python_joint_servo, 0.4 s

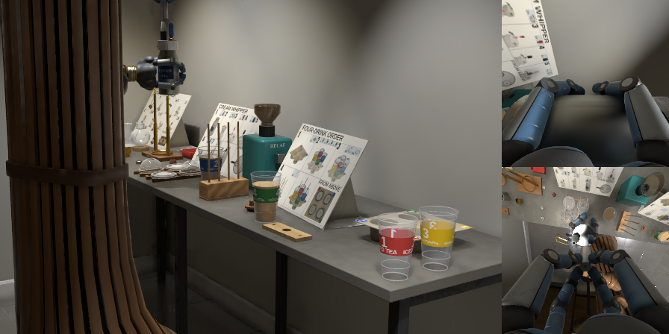R joints 24 110 -75 113 113 -95 -110, 502 42 697, 2 1 -100, -92 -40 -2, 21, tips 0 -21 178, 22 0 178, 0 20 178, -19 0 178. L joints 76 -45 -47 129 60 -87 139, 565 4 423, 70 -71 1, 50 50 71, 35, tips 0 32 175, 20 6 169, -5 -23 170, -22 -8 170. Torso joints 548. Base. Camera -1830 -1470 604, 88 43 -19, 44 -90 1
right.servo_j([0.413, 1.914, -1.306, 1.977, 1.972, -1.655, -1.920])
right.gripper.move(0.021)
right.move_thumb(0.000, -0.021, 0.178)
right.move_index(0.022, 0.000, 0.178)
right.move_middle(0.000, 0.020, 0.178)
right.move_ring(-0.019, 0.000, 0.178)
left.servo_j([1.327, -0.779, -0.818, 2.247, 1.041, -1.514, 2.424])
left.gripper.move(0.035)
left.move_thumb(0.000, 0.032, 0.175)
left.move_index(0.020, 0.006, 0.169)
left.move_middle(-0.005, -0.023, 0.170)
left.move_ring(-0.022, -0.008, 0.170)
torso.move(0.548)
base.move(0.000, 0.000, 0.000)

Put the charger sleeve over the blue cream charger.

right.servo_j([0.460, 1.890, -1.328, 1.997, 1.942, -1.639, -1.959])
right.gripper.move(0.007)
right.move_thumb(0.000, -0.008, 0.171)
right.move_index(0.001, -0.001, 0.167)
right.move_middle(0.000, 0.000, 0.167)
right.move_ring(0.000, 0.000, 0.167)
left.servo_j([1.326, -0.779, -0.822, 2.257, 1.029, -1.516, 2.436])
left.gripper.move(0.020)
left.move_thumb(-0.002, 0.013, 0.166)
left.move_index(0.004, -0.004, 0.162)
left.move_middle(0.004, -0.005, 0.162)
left.move_ring(-0.004, 0.002, 0.162)
torso.move(0.547)
